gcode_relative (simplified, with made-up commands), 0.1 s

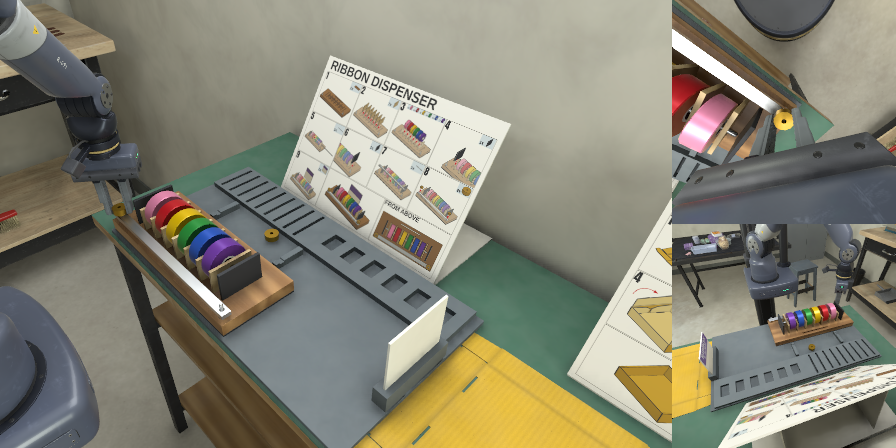R 373 291 67, 0 0 -100, -82 57 0, 25. Base. Camera 121 -549 637, 55 56 -61, 72 -70 1

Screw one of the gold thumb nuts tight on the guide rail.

G91 G1 X0.0 Y0.0 Z0.0 A0.0 B0.0 C0.2 S40.3
